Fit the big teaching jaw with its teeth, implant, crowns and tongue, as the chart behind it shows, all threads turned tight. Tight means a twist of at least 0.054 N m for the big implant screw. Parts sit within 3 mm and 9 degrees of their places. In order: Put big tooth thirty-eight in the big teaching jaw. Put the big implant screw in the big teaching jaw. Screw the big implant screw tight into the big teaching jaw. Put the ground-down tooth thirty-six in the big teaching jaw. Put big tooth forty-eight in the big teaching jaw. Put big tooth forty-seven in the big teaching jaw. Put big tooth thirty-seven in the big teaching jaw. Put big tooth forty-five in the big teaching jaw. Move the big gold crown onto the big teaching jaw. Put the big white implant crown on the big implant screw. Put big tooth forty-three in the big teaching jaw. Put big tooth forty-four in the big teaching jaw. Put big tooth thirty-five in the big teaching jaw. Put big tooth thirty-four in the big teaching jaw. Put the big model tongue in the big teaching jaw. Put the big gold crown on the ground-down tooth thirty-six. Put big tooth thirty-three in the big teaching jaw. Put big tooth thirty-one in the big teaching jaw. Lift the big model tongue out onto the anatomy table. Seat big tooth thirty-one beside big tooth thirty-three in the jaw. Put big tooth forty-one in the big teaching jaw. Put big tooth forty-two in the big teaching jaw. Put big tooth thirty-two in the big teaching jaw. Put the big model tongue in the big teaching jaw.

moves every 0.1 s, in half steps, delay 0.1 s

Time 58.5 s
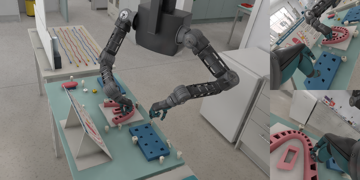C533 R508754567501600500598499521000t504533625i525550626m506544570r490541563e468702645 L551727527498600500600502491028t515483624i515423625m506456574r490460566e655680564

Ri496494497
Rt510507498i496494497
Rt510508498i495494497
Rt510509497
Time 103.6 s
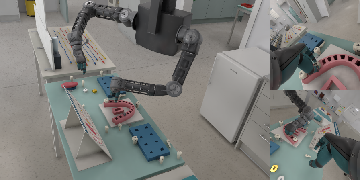C533 R432710614501600499543499410029t515517624i515577625m506544574r490540566e430639721 L490754602499600500513500401006t515469624i516442625m507455563r490457556e578705571

Lt500503500i500497500
Lt500505500i499495500
Lt500505500i499492500m500501505r500502504
Lt500503500m500501504r500503506
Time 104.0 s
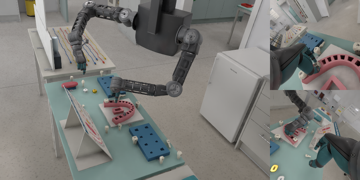C533 R432710614501600499543499410029t515517624i515577625m506544574r490540566e430639721 L490754602499600500513500401014t515474624i515436625m507455564r490458557e578705571

Lt499500500i500497500m500501507r500503507
L500498500t500499500r500501506
L500488500m500499504
L503474501m499499503
